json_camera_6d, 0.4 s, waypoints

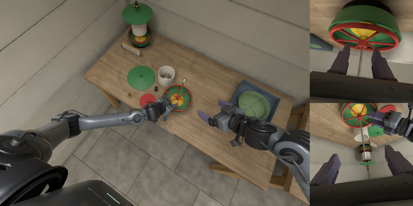R 237 24 594, -32 -33 89, -89 43 -16, 94. L 103 -5 845, 56 -25 79, -67 -69 27, 46. Base. Camera 904, 0 -36 -93
{"right": {"position": [0.237, 0.024, 0.594], "rotation": [0.327, 0.841, 0.432, -0.888, 0.429, -0.165], "gripper": 0.094}, "left": {"position": [0.103, -0.005, 0.845], "rotation": [-0.478, 0.682, 0.553, -0.674, -0.689, 0.267], "gripper": 0.046}, "base": [0.000, 0.000, 0.000]}

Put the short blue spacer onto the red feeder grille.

{"right": {"position": [0.237, 0.024, 0.594], "rotation": [0.327, 0.841, 0.431, -0.888, 0.429, -0.164], "gripper": 0.094}, "left": {"position": [0.038, 0.111, 0.872], "rotation": [-0.511, 0.675, 0.532, -0.647, -0.710, 0.279], "gripper": 0.046}, "base": [0.000, 0.000, 0.000]}
